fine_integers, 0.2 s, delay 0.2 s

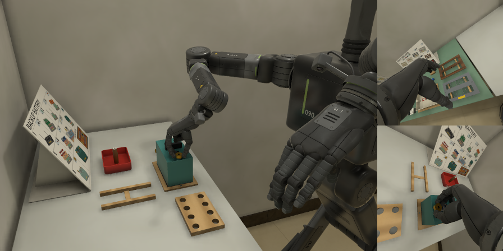R 413 -240 123, 0 1 -100, 78 -63 0, 16, tips 16 31 124, 24 63 126, 6 62 125, -10 42 56, -22 42 50. L 419 282 339, 0 0 -100, -100 0 0, 96, tips 15 12 123, 21 -106 124, 4 -106 125, -13 -107 122, -28 -104 102. Base. Camera 751 561 627, -38 -82 -42, -91 42 0
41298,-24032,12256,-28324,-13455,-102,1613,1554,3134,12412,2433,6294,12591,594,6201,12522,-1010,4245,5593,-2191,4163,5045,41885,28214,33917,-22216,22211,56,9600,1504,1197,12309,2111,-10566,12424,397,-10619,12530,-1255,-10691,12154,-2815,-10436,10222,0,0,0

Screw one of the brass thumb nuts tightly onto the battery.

41234,-24001,12239,-31434,387,45,105,1724,4556,12003,2219,5191,12249,575,5417,12220,-1065,4300,5597,-2140,4124,5063,41850,28245,33941,-22211,22210,42,9600,1501,1194,12310,2112,-10562,12425,396,-10616,12531,-1257,-10692,12153,-2817,-10434,10224,-1,14,0
